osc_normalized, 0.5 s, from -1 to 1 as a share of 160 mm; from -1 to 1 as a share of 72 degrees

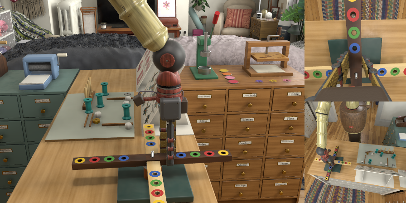R 730 -132 91, 0 0 -100, 3 -100 0, 35. Base. Camera 658 -956 574, 3 93 -37, 100 -4 -1

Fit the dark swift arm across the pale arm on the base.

[-0.001, -0.004, -0.022, 0.001, 0.002, 0.001, 0.66, 0.000, 0.000, 0.000]
